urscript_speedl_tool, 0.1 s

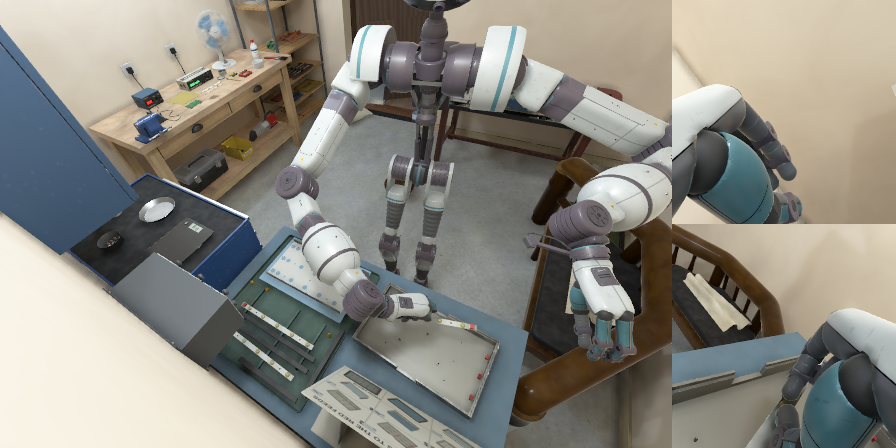R 159 912 405, 24 97 3, 97 -24 1, 0, tips 24 46 133, 27 74 136, 9 55 81. L 447 661 219, -1 84 -54, 3 54 84, 14, tips 22 -41 153, 30 -75 155, 6 -76 155. Base. Camera 992, -8 74 67, 99 10 0

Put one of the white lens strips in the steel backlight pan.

speedl(in_tool([0.007, 0.091, 0.055, 0.22, 0.08, 0.70]), a=5) # right
rq_move(255) # right
set_thumb([0.000, 0.000, 0.000]) # right
set_index([0.000, 0.000, 0.000]) # right
set_middle([0.000, 0.000, 0.000]) # right
speedl(in_tool([0.000, 0.000, 0.000, 0.00, 0.00, 0.00]), a=5) # left
rq_move(224) # left
set_thumb([0.000, 0.000, 0.000]) # left
set_index([0.000, 0.000, 0.000]) # left
set_middle([0.000, 0.000, 0.000]) # left
set_base([0.000, 0.000, 0.00])
